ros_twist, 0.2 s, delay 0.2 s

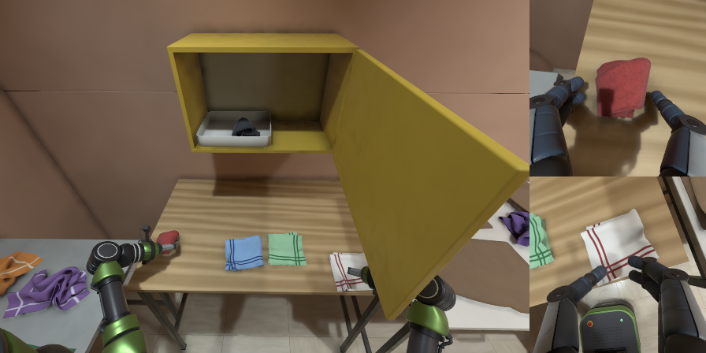R 526 -256 868, 53 3 -85, -10 -99 -9, 29, tips 0 -24 145, 12 22 146, -12 22 146. L 586 475 812, 70 9 -71, 13 -99 0, 93, tips 0 56 145, 12 -54 147, -12 -55 146. Base. Head 7 39. Camera 118 12 1575, 77 10 -63, 13 -99 0

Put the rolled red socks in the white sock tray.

right_twist: {linear: {x: 0.000, y: 0.000, z: 0.000}, angular: {x: 0.00, y: 0.00, z: 0.00}}
right_gripper: {position: 0.029}
right_thumb: {thumb_x: 0.000, thumb_y: 0.000, thumb_z: 0.000}
right_index: {index_x: 0.000, index_y: 0.000, index_z: 0.000}
right_middle: {middle_x: 0.000, middle_y: 0.000, middle_z: 0.000}
left_twist: {linear: {x: 0.000, y: 0.000, z: 0.000}, angular: {x: 0.00, y: 0.00, z: 0.00}}
left_gripper: {position: 0.091}
left_thumb: {thumb_x: 0.000, thumb_y: -0.009, thumb_z: 0.000}
left_index: {index_x: 0.000, index_y: 0.012, index_z: 0.000}
left_middle: {middle_x: 0.000, middle_y: 0.015, middle_z: 0.000}
cmd_vel: {linear: {x: 0.000, y: 0.000}, angular: {z: 0.00}}
head: {pan: 0.00, tilt: 0.00}
